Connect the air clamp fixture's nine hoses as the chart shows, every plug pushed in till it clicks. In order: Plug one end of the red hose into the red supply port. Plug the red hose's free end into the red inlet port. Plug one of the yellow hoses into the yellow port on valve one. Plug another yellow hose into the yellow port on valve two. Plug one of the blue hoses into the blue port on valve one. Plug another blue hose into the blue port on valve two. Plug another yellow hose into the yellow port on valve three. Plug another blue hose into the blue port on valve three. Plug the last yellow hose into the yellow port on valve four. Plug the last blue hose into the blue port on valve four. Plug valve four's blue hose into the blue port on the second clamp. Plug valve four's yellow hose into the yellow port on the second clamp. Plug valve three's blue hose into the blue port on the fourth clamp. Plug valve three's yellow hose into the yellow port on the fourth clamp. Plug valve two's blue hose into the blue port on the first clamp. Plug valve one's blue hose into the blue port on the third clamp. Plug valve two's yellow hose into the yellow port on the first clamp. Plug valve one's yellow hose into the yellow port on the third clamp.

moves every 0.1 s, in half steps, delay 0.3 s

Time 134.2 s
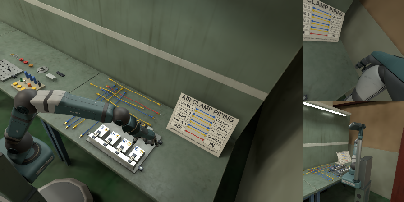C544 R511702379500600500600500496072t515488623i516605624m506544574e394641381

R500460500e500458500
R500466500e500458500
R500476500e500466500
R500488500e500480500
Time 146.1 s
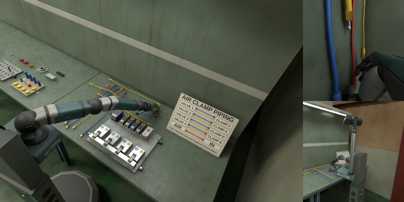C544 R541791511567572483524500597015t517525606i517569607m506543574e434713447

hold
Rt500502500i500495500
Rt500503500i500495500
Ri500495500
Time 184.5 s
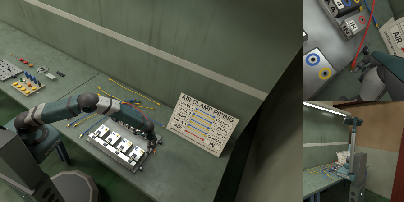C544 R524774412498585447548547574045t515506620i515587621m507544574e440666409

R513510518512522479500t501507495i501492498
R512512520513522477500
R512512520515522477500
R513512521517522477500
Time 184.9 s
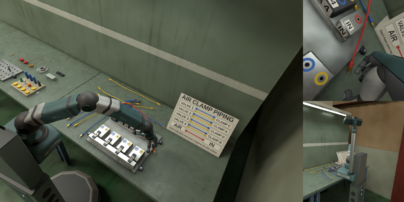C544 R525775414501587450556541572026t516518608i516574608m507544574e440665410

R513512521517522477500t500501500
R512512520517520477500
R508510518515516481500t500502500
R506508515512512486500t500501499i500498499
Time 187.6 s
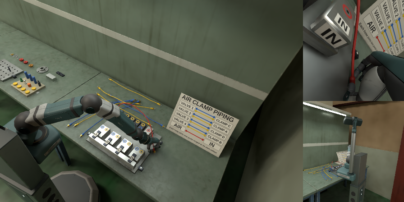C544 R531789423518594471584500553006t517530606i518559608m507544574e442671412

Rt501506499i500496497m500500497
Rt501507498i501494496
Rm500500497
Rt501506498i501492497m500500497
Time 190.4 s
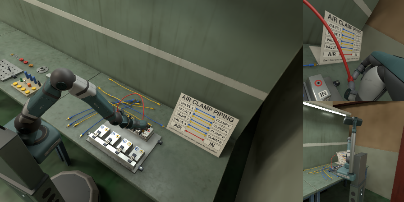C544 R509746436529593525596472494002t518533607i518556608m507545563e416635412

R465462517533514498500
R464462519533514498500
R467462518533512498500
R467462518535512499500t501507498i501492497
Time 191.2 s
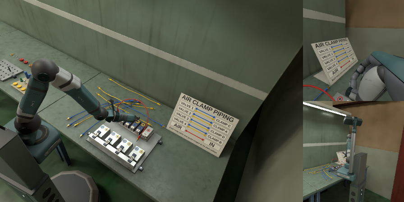C544 R495729444541572557590479461000t518538603i520549604m507545563e401625411

Rt500505500m500501503
Rt501502498i501497498m500501498
Rt501501498m500500497
R500500500m500500497
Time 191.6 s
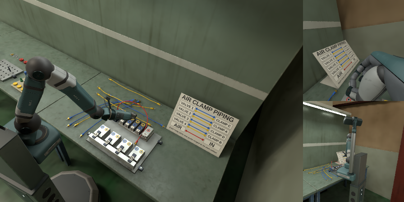C544 R491724446544561566588486454000t517540607i519552608m506543574e397623411

Ri500497499m500500497
hold
R501502494495500502500t500499500i499501500m500500499
R502504488487498507500t500493500i499510500m500500502
R502506480479496509500t500488500i498516500
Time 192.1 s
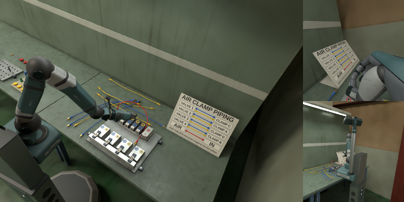C544 R491724446544561565588486454000t518540606i520551607m506543571e397623411

R501508473473494512500t500487501i498515500m500500502
R502510471471492516500t500491502m500500502
R503512470470490517500t500496500m500500502
R504512468470488517500m500500502
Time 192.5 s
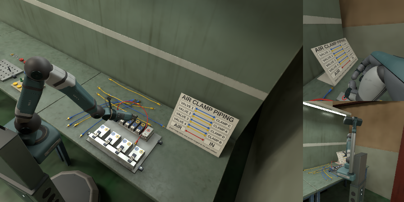C544 R491725444541569560589485457003t517534606i518559608m506543571e396623410

R505512466470488517500
R505512466471486518500m500500501
R502514467473486519500
R502514467473484519500
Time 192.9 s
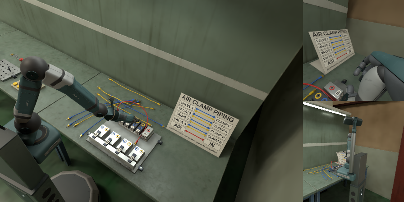C544 R491728437527585546594488467015t518525607i517568608m506543573e394622408

R505514466475482520500
R505514466477482521500
R505514466477480521500
R505514466480480519500
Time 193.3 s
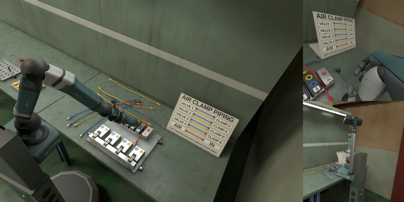C544 R491732429510595529598496480015t518525606i517568608m506543574e395622406

R503514470483482518500
R502512476487486516500
R503508483491490511500
R501504489494494506500
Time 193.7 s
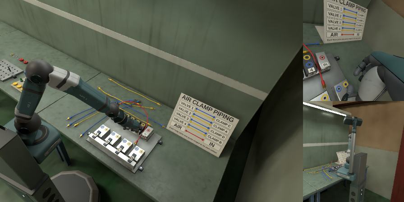C544 R492735422492599512599509494015t518525606i517568608m506543574e400624405

hold
R500500500500500500500
hold
hold
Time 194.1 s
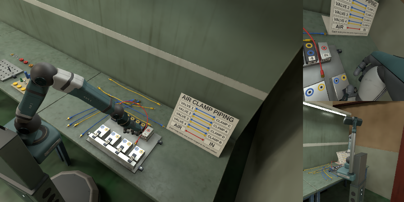C544 R492737418482598504598518501015t518525606i517568608m506543574e403626405

B507500500
B522500500
R503500504 B536500500
B542500500
B538500501
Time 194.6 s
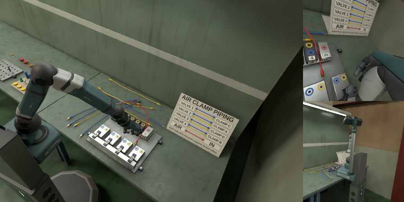C544 R492737418482598504598518501015t518525606i517568608m506543574e404626406

B526500501
hold
hold
hold
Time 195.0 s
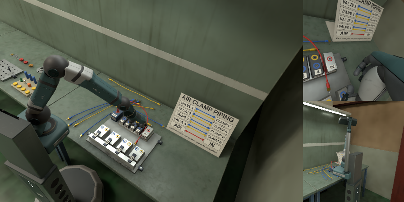C544 R499737434482598504598518501015t518525606i517568608m506543574e410626421

hold
hold
hold
hold
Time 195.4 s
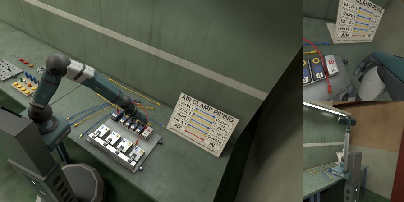C544 R499737435482598504598518501015t518525606i517568608m506543574e411626423

hold
R500520500t500501500i500499500
R500542500
R500562500
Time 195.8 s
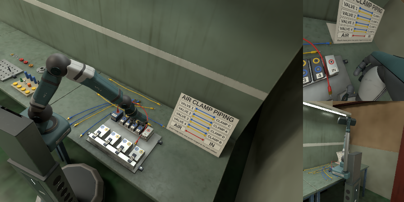C544 R499737436482598504598518501015t518525606i517568608m506543574e411626423

R502576501
R500588500
R500592500
R501584498
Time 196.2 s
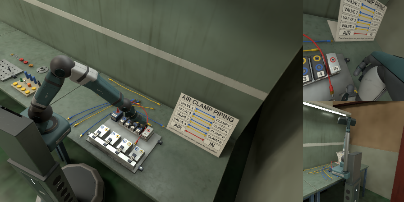C544 R499745436482598504598518501014t518526606i517568608m506543574e416629423

R501572498
R500556500
R500540500
R500520500
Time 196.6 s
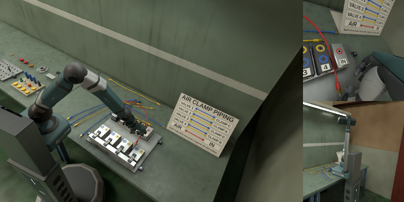C544 R500764436482598504598518501014t518526606i517568608m506543574e428637425

hold
hold
R498518499499500502500
R499540502501502503500
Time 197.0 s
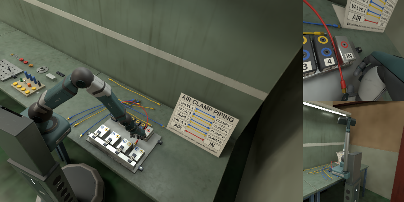C544 R500774436482598504598518501014t518526606i517568608m506543574e433643425

R501550503501502503500
R499550502501500503500
R500540500
R498528499
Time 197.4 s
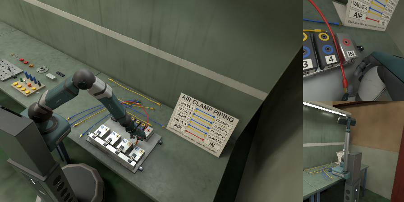C544 R500778436481598505598519501014t518526606i517568608m506543574e436646425

R500514500500500500500
hold
hold
hold
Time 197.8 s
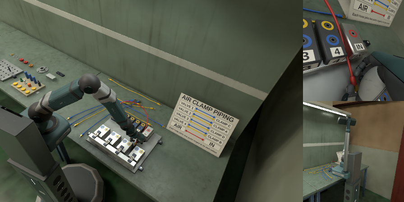C544 R499787436480598505598520501014t518526606i517568608m506543574e440652426

Rt500504500i501495500
hold
Rt500504500i501495500
Ri500495500
Rt500502500i500495500
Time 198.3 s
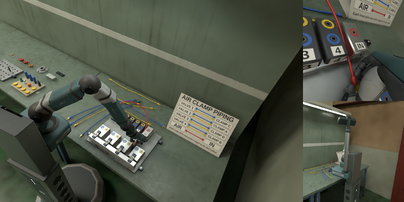C544 R500787436480598505598520501013t518527606i517567608m506543574e441652426

Rt500502500i500495500
Rt500503500i500497500
Rt500500499i500499499
Rt500503498i501496497m500500498
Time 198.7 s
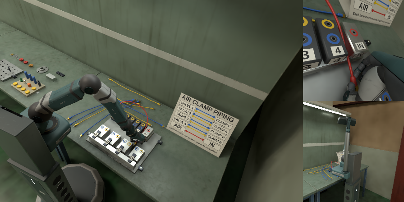C544 R500787436480598505598520501005t518531606i518560608m506543574e441652426

Rt500505497i501494496m500500497
Rt501506497m500500497
Rt501506498i501493498m500500497
Rm500500497
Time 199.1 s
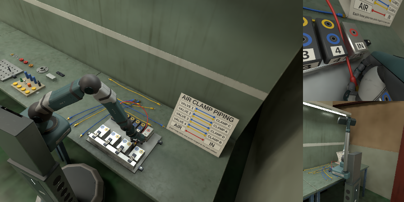C544 R500787436480598505598520501004t517532606i518558607m506543573e441652426

Rt501506498m500500497
Rt501507497m500500497
Rt500503498i500497498m500500499
Rt500500499i500500499m500500502
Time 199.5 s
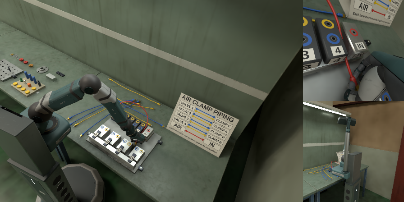C544 R500787436480598505598520501002t518533606i518557608m506543569e441652426

Rt500497500i500502500m500500502
Rt500495500i500504500
Rt499492500i499508499m500500502
Ri499508499m500500503
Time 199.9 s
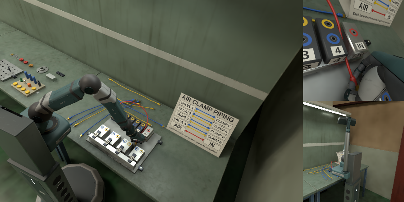C544 R500787436480598505598520501003t518533606i518558608m506543569e441652426

Rt500499500i499505500m500500504
hold
Rm500500502
hold
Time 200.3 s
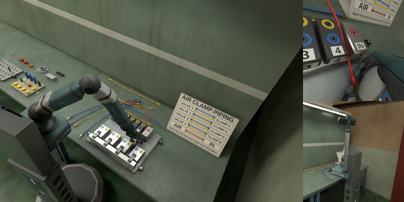C544 R500787436480598505598520501015t517525606i517566607m506543571e441652426

hold
R500498500i500499500
R501498498
hold
R500498500
hold
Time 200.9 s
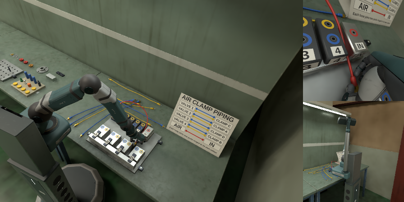C544 R500787436480598505598520501013t518527606i517567608m506543574e441652426

hold
Rt500504500i501495500
hold
Rt500504500i501495500
Rt500503500i500495500
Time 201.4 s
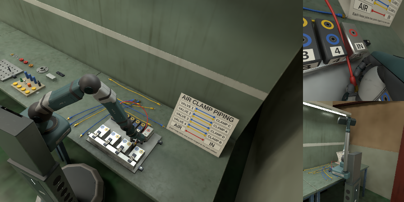C544 R500787436480598505598520501012t518527606i517566608m506543574e440652426

Ri500495500
Rt500499500i499500500
Rt500500499i500499499
Rt500503497i501496497m500500497
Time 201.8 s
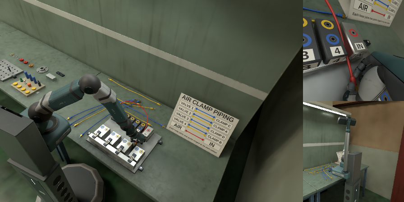C544 R500787436480598505598520501005t518532606i518561608m506543574e440652426

Rt501507497i502492497
Ri501493497m500500497
Rt501506498m500500497
Rt500505498i500497499m500500497
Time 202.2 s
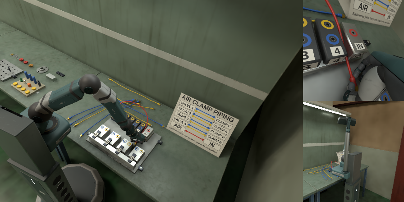C544 R500787436480598505598520501005t518531606i518560608m506543574e440652426

Rt500503499i500499500m500500497
R500496500t500503498i501497499m500500497
R500478500t500506497i501494498
R498454499500502500500t501509495i502491496m500501497
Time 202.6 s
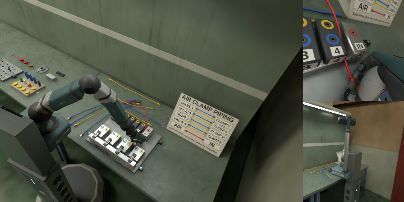C544 R500787436480598505598520501002t518533606i519557607m507543569e440652426

R497434501501504498500
R495422504505508496500t501510495i502490495m500501498
R493422508509516489500m500501498
R492430509514522483500
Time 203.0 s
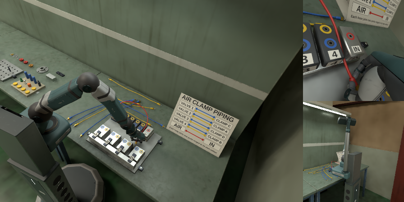C544 R500782436480598505598520500001t518534606i519557607m507544566e438648425

R491440511517524482500
R489446512517522482500t502511495i500490495
R489450512520522481500t502510495i500491495
R490450510521522482500i499491495
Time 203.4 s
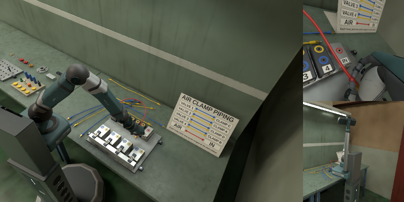C544 R499767437487598512599514492001t518534606i521556607m507545563e427637425

R491450511521522482500
R490450513522520480500
R489450512524520481500
R489450512524518481500
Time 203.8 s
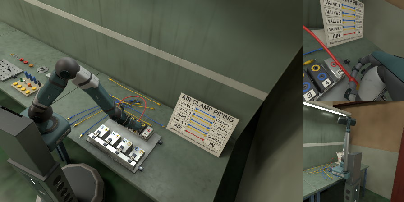C544 R497754440506596528597501474001t517534606i521556608m507545563e418630424

R490450513526516482500
R490450513526516482500
R490450513528516483500
R490452513528514483500
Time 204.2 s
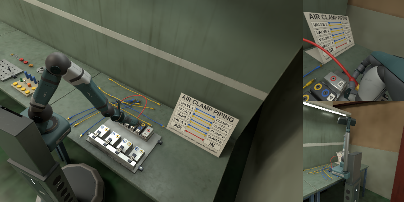C544 R496742443525587542591493460002t518534606i519556608m507545563e409625424

R491454511528512483500
R497454510529512484500
R512458502529514484500
R531470490527514485500
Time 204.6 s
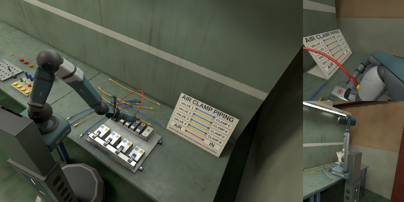C544 R494731446541573555585492448002t518534606i519556608m507545563e402622424

R559490473518514487500
R580510460510514494500
R587530464504512497500t502511494
R582544477501506498500t502513492i502488493
